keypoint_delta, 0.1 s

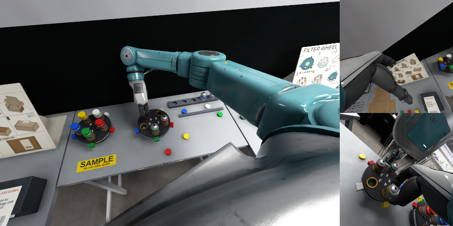R -111 469 359, -2 100 -1, 15 0 -99, 38, tips 15 20 124, 24 73 125, 6 73 126. L -510 61 90, 0 100 0, 52 0 -85, 96, tips 15 12 123, 21 -106 124, 4 -106 125. Base. Head -31 54. Camera 590, 0 81 59, 100 0 0

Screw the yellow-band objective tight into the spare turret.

R499502499483499487522501517t500504500i500496500m500494499 L500500500500500500500500500 B500500500 E501500
